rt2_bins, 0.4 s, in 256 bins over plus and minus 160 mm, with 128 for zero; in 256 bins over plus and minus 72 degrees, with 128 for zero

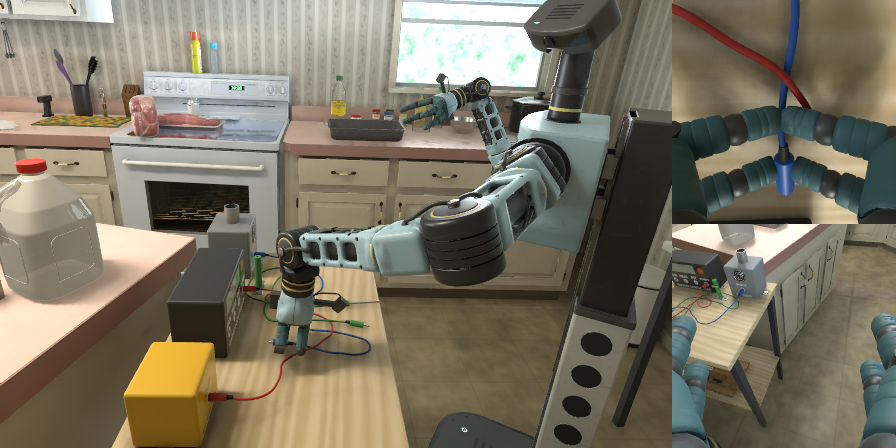R 465 -269 343, 60 72 -36, 76 -65 -4, 112, tips 19 -66 131, 19 66 131, -19 66 131, -19 -66 131. L 399 464 6, 6 4 -100, -46 89 1, 0, tips 19 5 109, 19 -8 109, -19 -11 108, -19 12 108. Base. Camera -4 1040 567, 45 -81 -39, -87 -50 4

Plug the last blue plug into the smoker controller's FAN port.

0 128 128 128 128 128 128 0 128 128 128 128 128 128 128 128 128 128 128 128 129 129 137 133 120 128 255 128 128 128 128 128 128 128 128 128 128 128 128 128 128 128
